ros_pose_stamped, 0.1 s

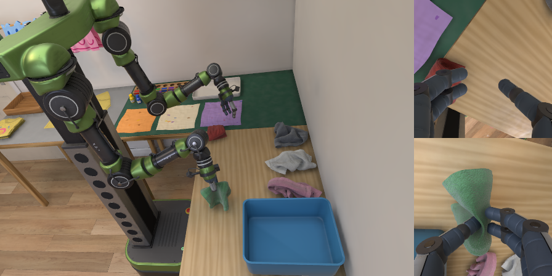R 458 -185 152, 4 18 -98, -26 95 16, 4, tips 0 -10 144, 12 11 146, -12 11 146. L 516 275 163, 10 -14 -99, 56 -81 17, 40, tips 0 29 145, 12 -28 146, -12 -28 147. Base. Camera 651 -893 1062, -18 73 -66, 98 9 -17
right_pose: {position: {x: 0.4577, y: -0.1849, z: 0.1523}, orientation: {x: -0.127, y: 0.987, z: 0.088, w: 0.033}}
right_gripper: {position: 0.0043}
right_thumb: {thumb_x: 0.0000, thumb_y: -0.0102, thumb_z: 0.1442}
right_index: {index_x: 0.0115, index_y: 0.0112, index_z: 0.1461}
right_middle: {middle_x: -0.0115, middle_y: 0.0113, middle_z: 0.1460}
left_pose: {position: {x: 0.5157, y: 0.2749, z: 0.1630}, orientation: {x: 0.951, y: 0.298, z: 0.027, w: 0.082}}
left_gripper: {position: 0.0398}
left_thumb: {thumb_x: 0.0000, thumb_y: 0.0289, thumb_z: 0.1453}
left_index: {index_x: 0.0115, index_y: -0.0281, index_z: 0.1464}
left_middle: {middle_x: -0.0115, middle_y: -0.0279, middle_z: 0.1467}
base: {forward: 0.0000, left: 0.0000, turn_left: 0.000}

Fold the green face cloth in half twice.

right_pose: {position: {x: 0.4563, y: -0.1943, z: 0.1527}, orientation: {x: -0.116, y: 0.989, z: 0.089, w: 0.033}}
right_gripper: {position: 0.0000}
right_thumb: {thumb_x: 0.0000, thumb_y: -0.0049, thumb_z: 0.1422}
right_index: {index_x: 0.0115, index_y: 0.0059, index_z: 0.1440}
right_middle: {middle_x: -0.0115, middle_y: 0.0069, middle_z: 0.1446}
left_pose: {position: {x: 0.5157, y: 0.2751, z: 0.1630}, orientation: {x: 0.951, y: 0.298, z: 0.027, w: 0.082}}
left_gripper: {position: 0.0406}
left_thumb: {thumb_x: 0.0000, thumb_y: 0.0290, thumb_z: 0.1452}
left_index: {index_x: 0.0115, index_y: -0.0287, index_z: 0.1466}
left_middle: {middle_x: -0.0115, middle_y: -0.0290, middle_z: 0.1470}
base: {forward: 0.0000, left: 0.0001, turn_left: 0.001}
